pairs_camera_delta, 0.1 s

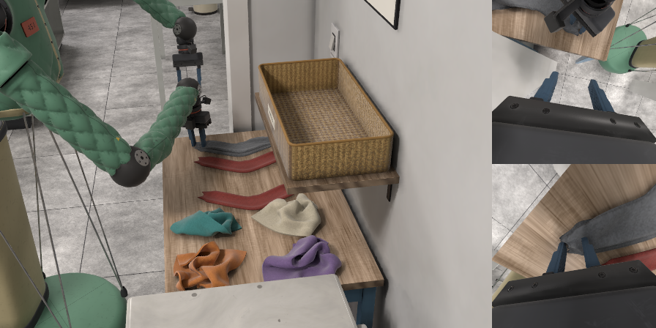R -173 -76 2215, 13 87 48, 92 7 -38, 30. L -209 -292 2272, 7 98 19, -99 9 -10, 59. Base. Camera 1871, -3 -85 -52

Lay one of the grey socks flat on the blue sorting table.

R: position x=+3 y=+2 z=+0 rotation rx=-0.8 ry=+0.7 rz=-1.1 grip=-6 | L: position x=+0 y=+0 z=+0
